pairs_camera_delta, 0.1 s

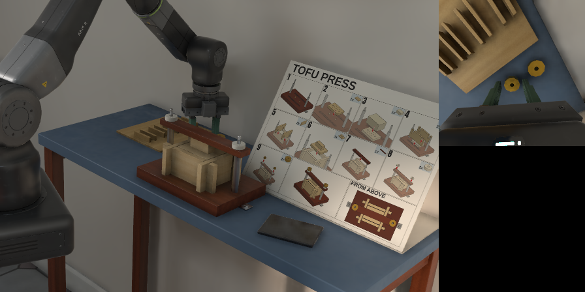R -41 -16 1774, -7 92 39, 96 -4 27, 46. Camera 698, 7 -92 -39

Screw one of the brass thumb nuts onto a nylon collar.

position x=+0 y=+6 z=+3 rotation rx=+0.1 ry=+0.0 rz=-0.1
